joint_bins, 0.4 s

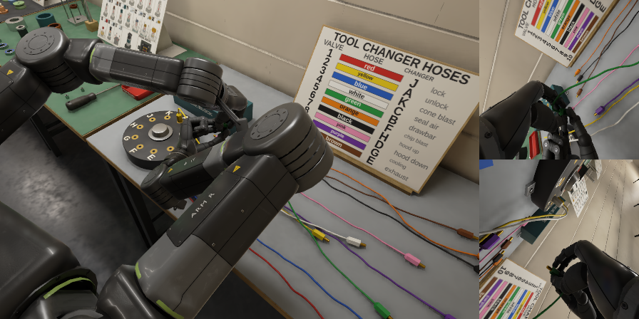R joints 117 18 -132 127 0 -92 40, 528 -77 150, 88 -47 0, 47 88 -1, 13, tips 15 30 124, 24 58 125, 6 57 125, -10 43 56, -22 42 51. L joints 113 -3 -93 78 66 -90 59, 534 -85 166, 9 33 -94, -97 26 0, 12, tips 15 -32 125, 24 -58 126, 6 -61 126, -10 -41 66, -21 -39 60. Torso joints 238. Base. Camera 53 -390 645, 60 33 -73, 49 -87 0

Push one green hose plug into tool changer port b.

128 128 128 128 128 128 128 0 128 128 128 128 128 128 128 128 128 128 128 128 128 128 128 128 128 128 128 128 128 128 0 129 113 123 127 131 126 128 130 126 128 128 125 128 128 126 128 128 128 128
